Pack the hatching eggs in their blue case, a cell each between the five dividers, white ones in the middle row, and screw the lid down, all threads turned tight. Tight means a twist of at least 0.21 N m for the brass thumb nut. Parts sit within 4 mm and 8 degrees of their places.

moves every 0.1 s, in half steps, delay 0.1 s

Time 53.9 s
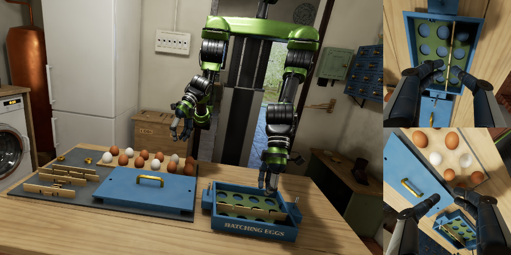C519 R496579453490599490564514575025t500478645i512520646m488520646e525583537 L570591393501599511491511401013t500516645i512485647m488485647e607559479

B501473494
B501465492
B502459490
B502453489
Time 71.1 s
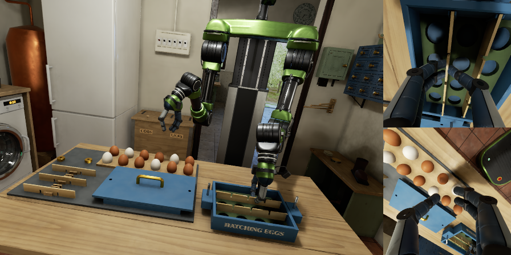C519 R483579478489599491577514562025t500478645i512520646m488520646e527583555 L572612408501599511490511401000t500508645i512492646m488493646e615571493

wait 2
Lt500494497i500506497m500507497
L502498500t500501500i500501500m500501500
Lt500502500i500499500m500499500
L502494500t500503500i500497500m500497500
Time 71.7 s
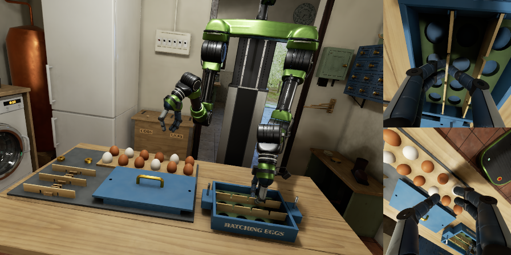C519 R483579478489599491577514562025t500478645i512520646m488520646e527583555 L573612408500599511490511401002t500510645i512491647m488491647e615572493

L502476502t500503500i500496500m500496500
L502452502t500504500i500495499m500495499
L500422502i500496500m500496500
L500404502t500503500
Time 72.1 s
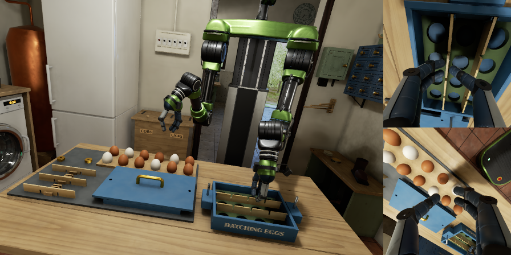C519 R483579478489599491577514562025t500478645i512520646m488520646e527583555 L573606407500599511490511401010t500514645i512486646m488487646e615571492

L500406502
L502420502
L502450502t500501501
L502472502
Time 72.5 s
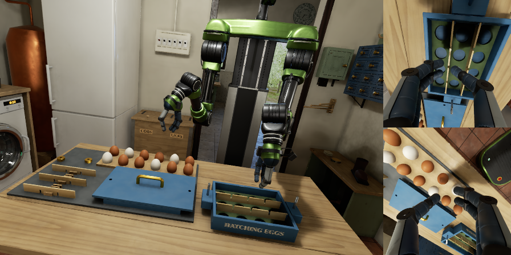C519 R483579478489599491577514562025t500478645i512520646m488520646e527583555 L573592408500599511490511401013t500516645i512485646m488486647e613569489

hold
hold
hold
hold
B500498500
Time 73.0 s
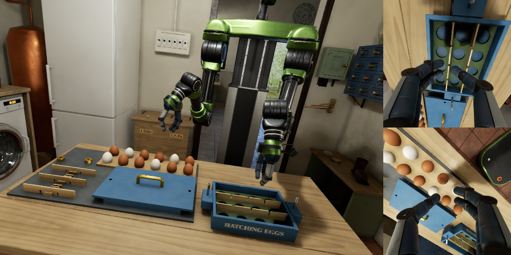C519 R483579478489599491577514562025t500478645i512520646m488520646e527583555 L573591408500599511490511401013t500516646i512485646m488486647e612568488

B501494500
B503487500
B505480500
B506472500
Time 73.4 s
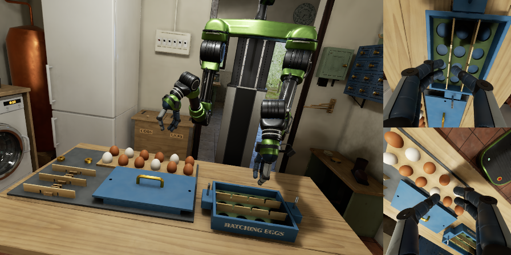C519 R479579479489599491577514562025t500478645i512520646m488520646e522583556 L568591408500599511490511401013t500516646i512485646m488486647e607568489

B507466499
B508460499
B509454500
B510449500
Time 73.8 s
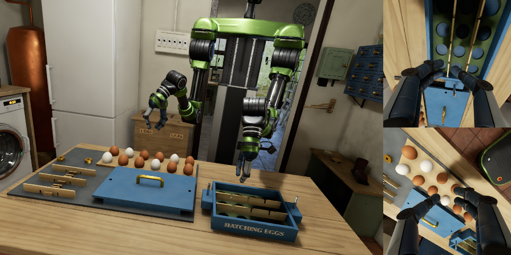C519 R461579481489599491577514562025t500478645i512520646m488520646e505583557 L550591410500599511490511401013t500516646i512485646m488486647e590568490

B511445499
B512441499
B513436499
B514433499
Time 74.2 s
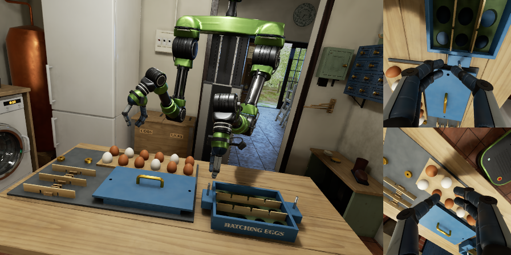C519 R435579483489599492577514562025t500478645i512520646m488520646e479583560 L524591412500599511489511401013t500516646i512485646m488486647e564568493

B514432499
B514431500
B515429500
B515429499
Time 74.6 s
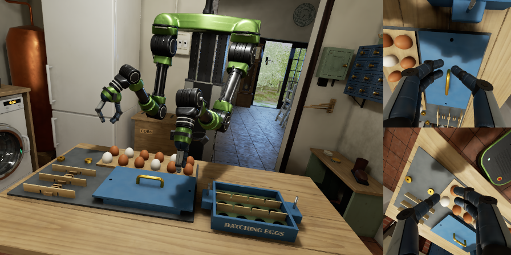C519 R404579486489599491577514562025t500478645i512520646m488520646e449583563 L493591415500599511489511401013t500516646i512485646m488486647e533568496

B514430499
B514432499
B514433499
B513436499
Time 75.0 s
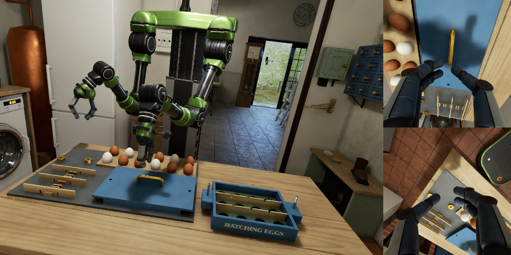C519 R374580490489599491578514562025t500478645i512520646m488520646e419583566 L462591418500599511489511401013t500516646i512485646m488486647e503568499

B512440500
B511444500
B510449499
B509454499
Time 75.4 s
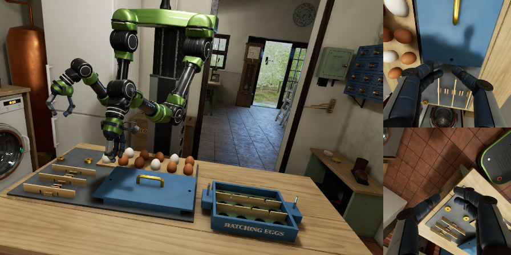C519 R348580493489599492578514562025t500478645i512520646m488520646e394583569 L437591421501599511489511401013t500516646i512485646m488486647e478568501

B509459499
B508465500
B506472500
B504479500
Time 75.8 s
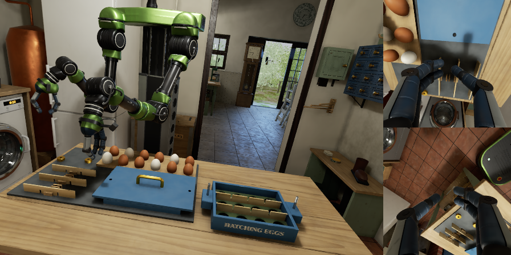C519 R332580494489599492578514561025t500478645i512520646m488520646e378583571 L421591422501599511489511401013t500516646i512485646m488486647e462568503

B503486500
B501493500
hold
hold
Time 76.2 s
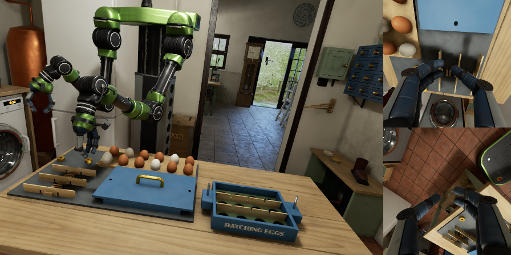C519 R329580495489599492578514561025t500478645i512520646m488520646e374583571 L417591423501599511489511401013t500516646i512485646m488486647e458568503

hold
hold
hold
L482502516500498500500
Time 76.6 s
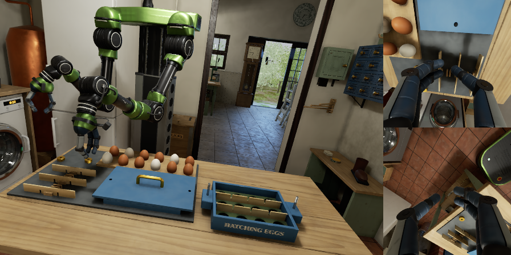C519 R329580495489599492578514561025t500478645i512520646m488520646e374583571 L418591423500599511489511401013t500516646i512485646m488486647e458568503

L464508532500496500500
L445520551500494498500
L437532557498494498500
L449544547
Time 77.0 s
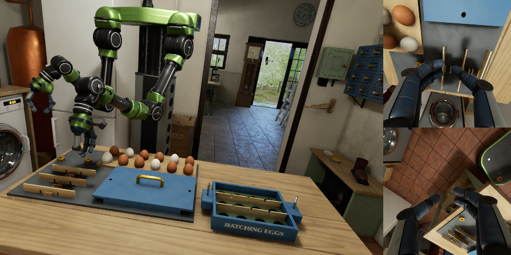C519 R329579495489599492578514561025t500478645i512520646m488520646e374583571 L410594429501599511491511401013t500516646i512485646m488486647e456569507

L470550528
L488538512
L498520504
hold
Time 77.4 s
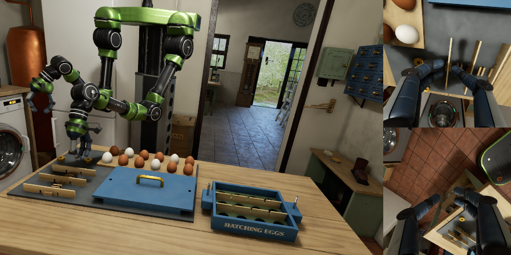C519 R329580495489599492578514561025t500478645i512520646m488520646e374583571 L406601433501599510492510401013t500516646i512485646m488486647e456571510

hold
hold
hold
L488512502
L476524504
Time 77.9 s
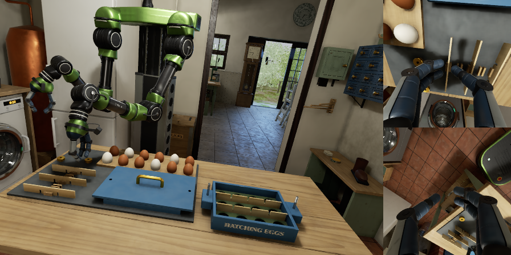C519 R329579495489599492578514561025t500478645i512520646m488520646e374583571 L406601433501599510492510401013t500516646i512485646m488486647e456571510

L462536506
L458540506
L464542504
L474542502500500502500
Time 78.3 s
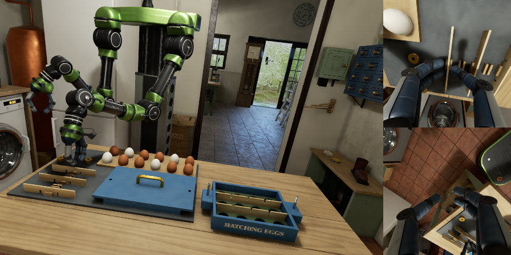C519 R329580495489599492578514561025t500478645i512520646m488520646e374583571 L400607433501599511492511401013t500516646i512485646m488486647e454570510

L486540502
L496536502
L500524502500500500500
hold
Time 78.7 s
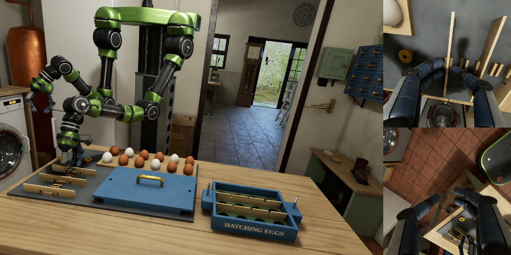C519 R329580495489599492578514561025t500478645i512520646m488520646e374583571 L397614434501599511492511401013t500516646i512485646m488486647e453570511

hold
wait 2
L502500502t500494500i500504500m500505500
hold
Lt500494500i500505500m500505500
